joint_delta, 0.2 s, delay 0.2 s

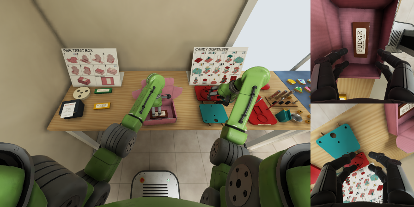R joints 27 -18 88 52 67 -135 -35, 523 -346 1066, 34 13 -93, 36 90 26, 30, tips 19 -23 147, 18 23 146, -18 23 147, -18 -23 147. L joints -25 0 80 19 41 -120 72, 520 -4 946, 1 0 -100, -99 -11 -1, 70, tips 19 43 146, 18 -43 147, -18 -43 147, -18 43 147. Torso joints 769. Base. Head 0 55. Camera 106 -3 1605, 57 0 -82, 0 -100 0

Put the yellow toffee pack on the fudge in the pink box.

R500504506493505494506501t500500500i500500500m500500499r500500500 L608335619590549424429504t500501500i500498500m500498500r500502500 T495 B500500500
